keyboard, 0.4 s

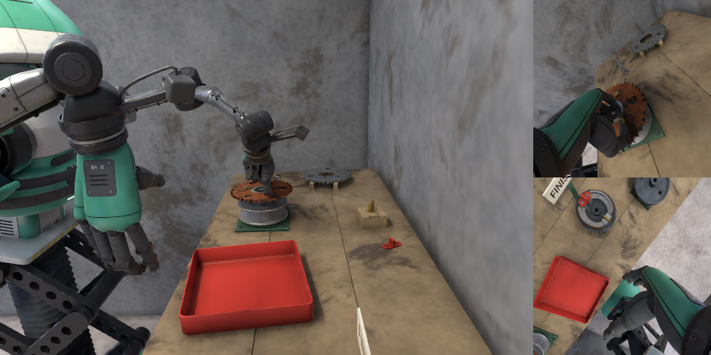R -168 204 453, 6 67 74, -6 75 -66, 96, tips 15 -12 123, 21 106 124, 4 106 125, -13 107 122, -28 104 102. L -21 338 876, 1 100 1, 2 1 -100, 5, tips 18 -32 106, 19 -59 108, 7 -45 63, -10 -42 56, -22 -41 51. Base. Camera 1249, -2 32 95, 100 7 0

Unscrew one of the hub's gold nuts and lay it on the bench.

L> d1 f1 w2 e48 z7 thumb 0 3 0 index 0 -4 0 middle 0 2 8 ring 0 1 6 little 0 1 5
